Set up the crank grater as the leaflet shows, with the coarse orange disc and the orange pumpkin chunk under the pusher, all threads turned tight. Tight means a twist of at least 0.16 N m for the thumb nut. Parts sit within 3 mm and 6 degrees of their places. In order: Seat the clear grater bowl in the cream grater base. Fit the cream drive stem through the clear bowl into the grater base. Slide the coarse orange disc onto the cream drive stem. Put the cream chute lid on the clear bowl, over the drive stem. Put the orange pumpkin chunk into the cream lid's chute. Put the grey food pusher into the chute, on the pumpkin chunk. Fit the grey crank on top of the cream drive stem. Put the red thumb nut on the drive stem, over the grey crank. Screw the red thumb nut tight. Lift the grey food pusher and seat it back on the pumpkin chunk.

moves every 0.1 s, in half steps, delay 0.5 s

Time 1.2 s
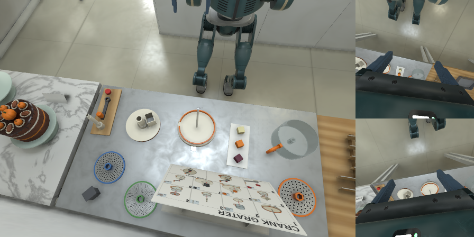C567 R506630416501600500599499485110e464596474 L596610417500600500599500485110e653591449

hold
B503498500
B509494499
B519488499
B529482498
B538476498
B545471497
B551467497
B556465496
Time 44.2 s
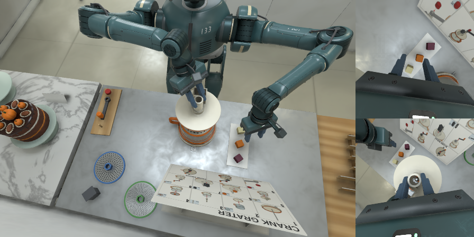C567 R511649328532587463424501435031e427608381 L565686306508597475405500469045e618628366

R500546500
R500540500
R498530500
R500524502
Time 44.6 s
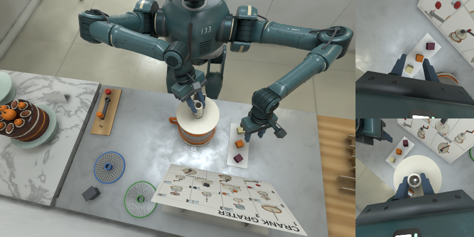C567 R511660328532587463424501435031e425611379 L565686306508597475405500469045e618628366

R500518500
R500516500
R500510500
R500504500498500502500
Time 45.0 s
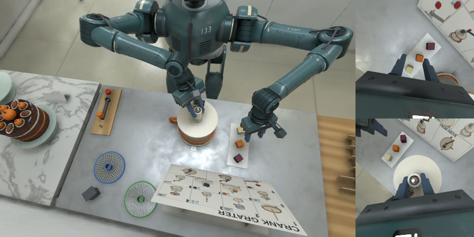C567 R511670328532587463424501435031e425613378 L565686306508597475405500469045e618628366

hold
hold
R500502500500500500517
hold
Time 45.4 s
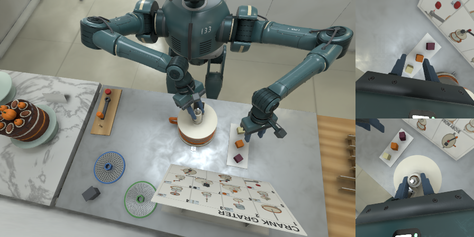C567 R511675328533587464424501435031e425615377 L565686306508597475405500469045e618628366

hold
hold
R500500500
hold
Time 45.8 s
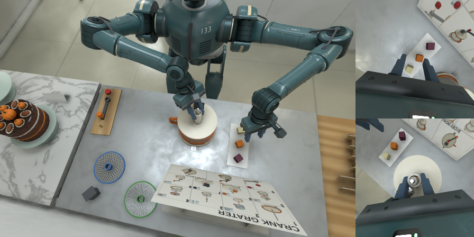C567 R511675328533587463424501435036e425615377 L565686306508597475405500469045e618628366

hold
R492482508 L488518502
R484460516 L478538505
R475440525 L470550509
R465434531 L468550509
R439446529 L474540507
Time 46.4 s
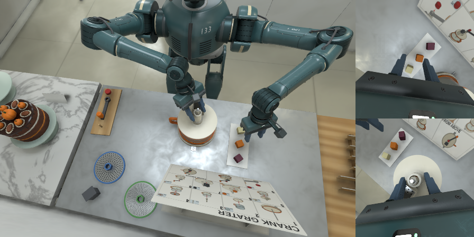C567 R511675328532587463424501435048e425615377 L565686306508597475405500469045e618628366

R415468526 L484526502
R401488524e417516556 L492512502
R397496522e419522560 L496504500
R395500523502500500500e421532562
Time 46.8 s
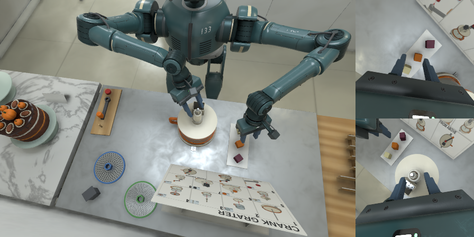C567 R508668331532587463424501435048e422613380 L561693307508597475405500469045e616629364

R394502521e425538564
R394502521
R396500520
R410500518
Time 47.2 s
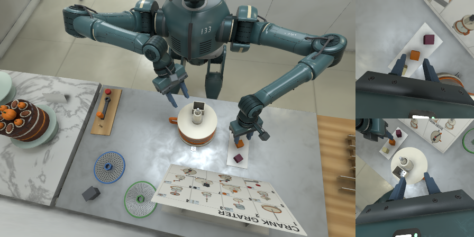C567 R492660337532587463424500435048e407613390 L557699308508597475405500469045e614630361

R428500514
R452500509
R470500507
R486500502
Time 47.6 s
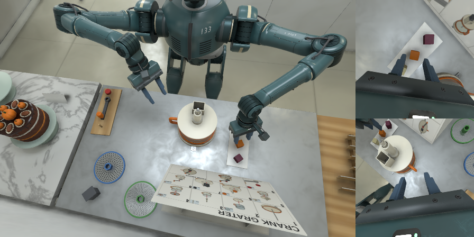C567 R470660341533587463424501435048e391621404 L557699308508597475405500469045e614630361

hold
hold
R500500500
hold
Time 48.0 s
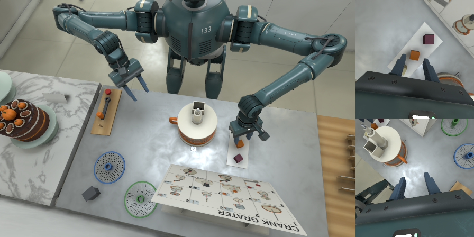C567 R455660344533587463424500435048e383628414 L557699308508597475405500469045e614630361

hold
L500518496500498498500
L502538492500496498500e496526486
L502548494
L502544498
L500526500
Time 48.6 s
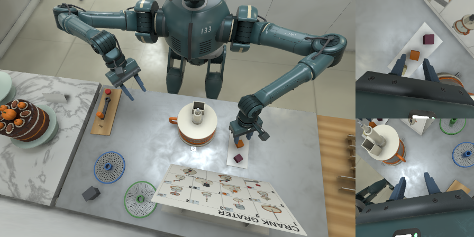C567 R453660344532587463424500435048e383629415 L557699308508597475405500469045e614630361

hold
hold
L500500500500500500497
hold
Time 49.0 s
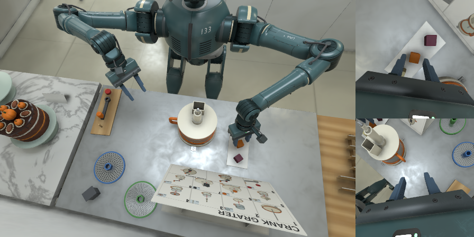C567 R453661344532587463424500435048e383629415 L557705307509597476406501467045e613634359

L500500500500500500497
hold
L500500500500500500497
hold
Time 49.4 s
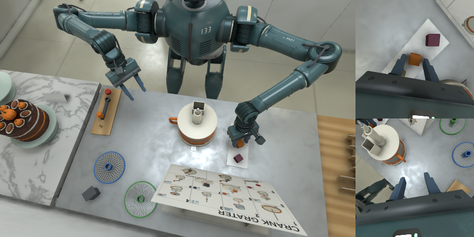C567 R453660344532587463424500435048e383629415 L557708307509596475406501467045e613635358

L500500500500500500497
hold
L500500500500500500497
hold
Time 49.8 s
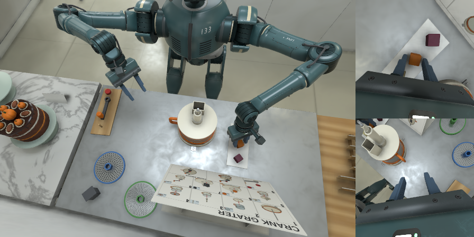C567 R453660344532587463424500435048e383629415 L557708307509596475406501467039e613635358

L500500500500500500497
hold
L500500500500500500497
hold
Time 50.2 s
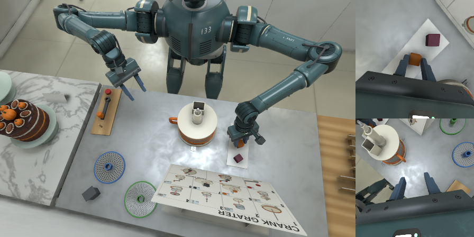C567 R453660344532587463424500435048e383629415 L557708307509596475406501467030e613635358

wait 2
L500476500
L496452504
L474432517500508500500
L453426533500514500500
L437426544502520500500
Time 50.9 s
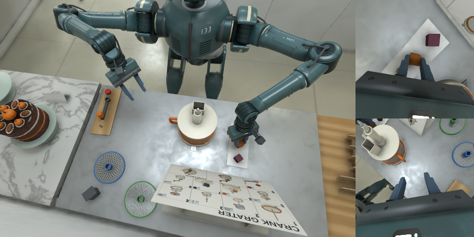C567 R453660344532587463424500435048e383629415 L557708307509596475406501467028e613635358

L431428550502522500500e474458499
L427430552502524500500e468454497
L427430552500522500500e464456497
L427430552500522502500e462458499
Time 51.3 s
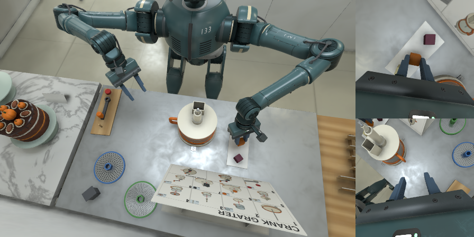C567 R453660344532587463424500435048e383629415 L555700308509596475405500469028e613632359

L427432552502524502500
L423438554502524500500
L423448556500524500500
L429472552500522500500
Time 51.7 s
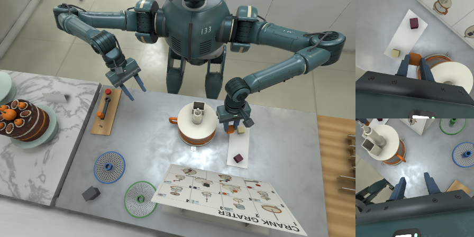C567 R453660344532587463424500435048e383629415 L542685318505597475401501484028e608624359

L441494543500520500500
L457510529500514502500
L472512519500508502500
hold
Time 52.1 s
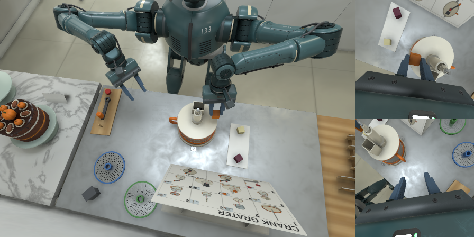C567 R453660344532587463424500435048e383629415 L526671329500597475400500500028e599615358

hold
L500500500
hold
hold
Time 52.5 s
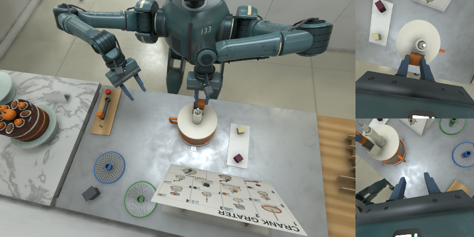C567 R453660344532587463424500435048e383629415 L514668338497597474401501514028e590611357

hold
hold
L500508500e500496502
L500514500
L500516500
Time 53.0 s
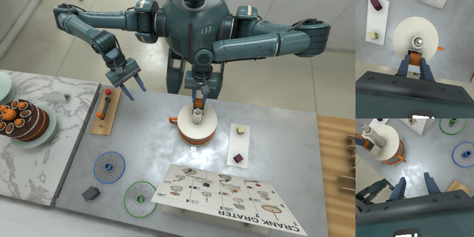C567 R453660344532587463424500435048e383629415 L512669339496597474401500516028e589611356

L502516500
L502518500
L500518498
L500518500
L500516500
L500510500
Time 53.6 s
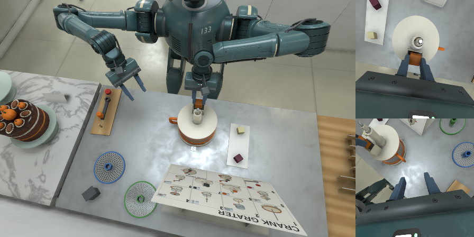C567 R453660344532587463424500435048e383629415 L512671339496597474401500516028e588611356

hold
hold
hold
L500500500500500500503
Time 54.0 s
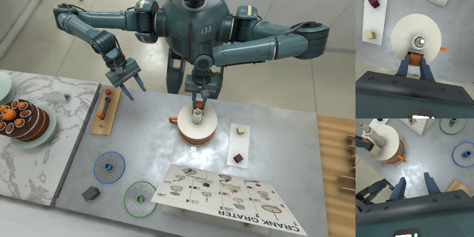C567 R453660344532587463424500435048e383629415 L512675339496597474401500515028e588613355

hold
hold
hold
hold
hold
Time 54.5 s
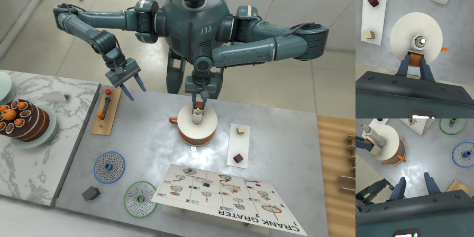C567 R453660344532587463424500435048e383629415 L512676339496597474401500516028e588613355

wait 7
L500500500504502500469
L500500500508502500500
L500500500510500498500
L500500502510500498500
L500500502510500498500
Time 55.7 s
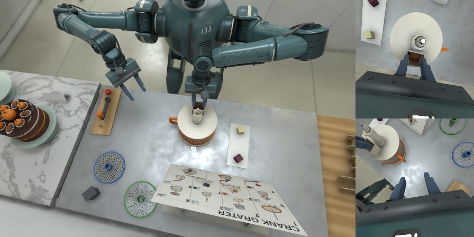C567 R453660344532587463424500435048e383629415 L512676339496597474401500515031e588613355

L500500502512500498500
L500500500512500498500
L500500500510500498500
L500498500510500500500
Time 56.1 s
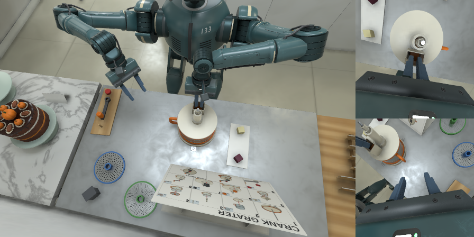C567 R453660344532587463424500435048e383629415 L512676339497598480401500516000e588614354

L498498502510500500500
L500500502510500498500
L500500502510500498500
L500500500510500498500
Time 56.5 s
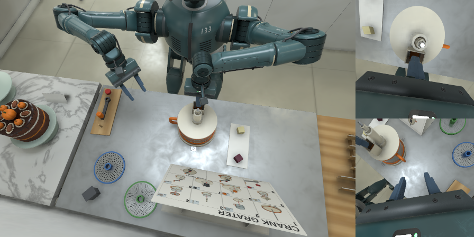C567 R453660344532587463424500435048e383629415 L512676339498599488401500516000e587616353

L500502500508500498500
L500514500506500498500
L500528500
L500536500
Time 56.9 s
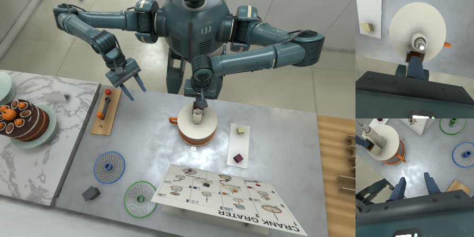C567 R453660344532587463424500435048e383629415 L512676339499600495401500516000e587617352

L500534500
L500524500
L500514500
L502506498
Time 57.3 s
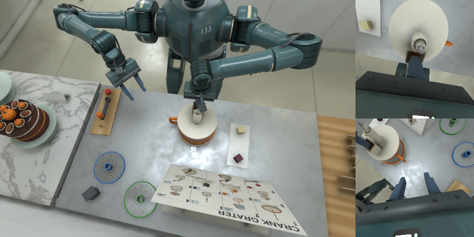C567 R453660344532587463424500435048e383629415 L512678339500600500401500516000e585618351

hold
L502502496
L502500496
hold
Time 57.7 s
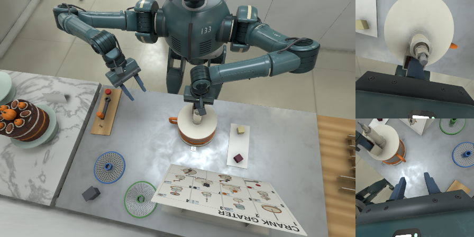C567 R453660344532587463424500435048e383629415 L512684339500600500401500516000e585621349

L500498498
L500486500
L500470500
L500460502e502478514
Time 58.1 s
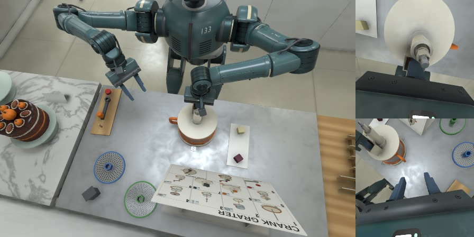C567 R453660344532587463424500435048e383629415 L512684339500600500401500516000e585621349

L500460506
L502470514
L502482520
L502494516
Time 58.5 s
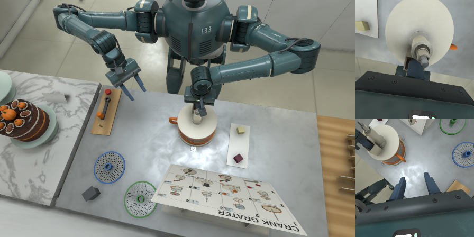C567 R453660344532587463424500435048e383629415 L513682339500600500401500516000e586621349

hold
hold
L500500500
hold
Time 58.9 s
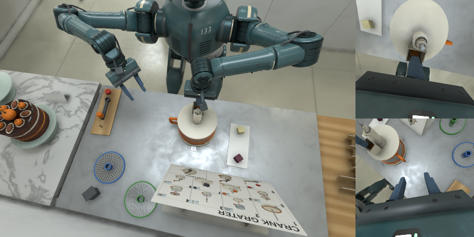C567 R453660344532587463424500435048e383629415 L513675341500600500401500516000e586617352

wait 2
L500478500
L504456498
L528444491
L556450483
L583468474
L597488470
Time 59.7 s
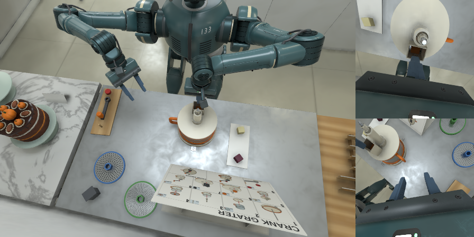C567 R453660344532587463424500435048e383629415 L513675342500600500401500516000e586616352

L605498468
L605500467500500500540e579528536
L607500467500500500540
L605500467500500500540
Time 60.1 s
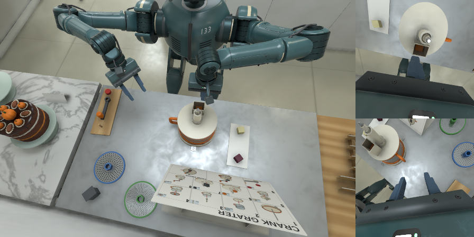C567 R453660344532587463424500435048e383629415 L519665340500600500401500516000e591615355

L605500467500500498538
L601500470
L589500474
L572500478
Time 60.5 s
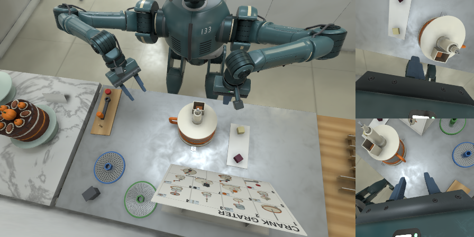C567 R453660344532587463424500435048e383629415 L540663334500600500401500516000e608620361

L550500485
L532500489
L516500494
hold
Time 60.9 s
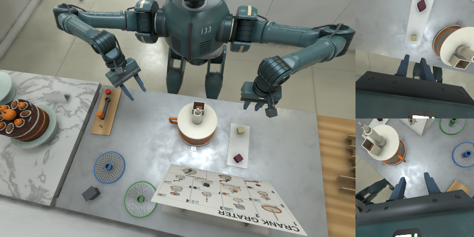C567 R453660344532587463424500435048e383629415 L561663328500600500401500516034e620628369

hold
hold
hold
B504500500
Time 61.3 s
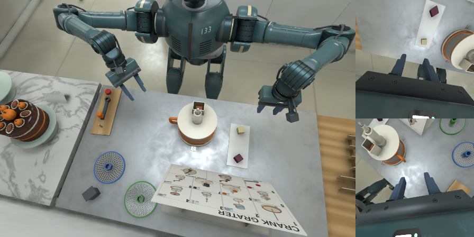C567 R453660344532587463424500435048e383629415 L573663324500600500401500516045e625632372

B516500500
B533500500
B546500501
L500502496 B550500501
B544500500
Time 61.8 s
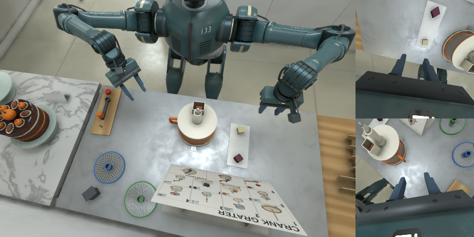C567 R453660344532587463424500435048e383629415 L574663324500600500401500516045e625632372

B530500500
B513500500
R500498504
hold
